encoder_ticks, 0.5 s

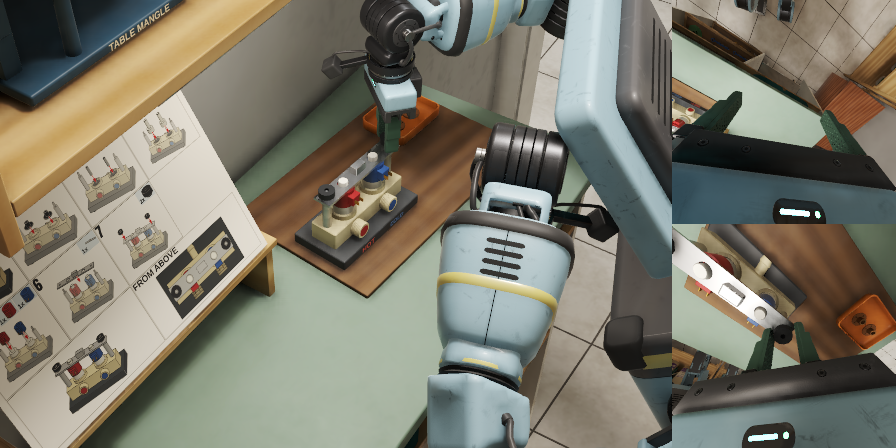R joints 139 47 -96 91 -78 97 15, 550 -283 137, 0 0 -100, 50 -87 0, 30. L joints 151 37 -68 115 131 -112 91, 331 155 301, 0 0 -100, 0 100 0, 110. Torso joints 345. Base. Camera 320 846 1110, 19 -68 -71, -97 -26 -1
3632,2584,961,3087,1166,3153,2214,30,3761,2474,1278,3361,3541,769,3087,110,345,0,0,2048

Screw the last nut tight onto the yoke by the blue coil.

3597,2585,1008,3087,1143,3178,1495,30,3759,2475,1277,3363,3540,771,3087,110,346,0,0,2048
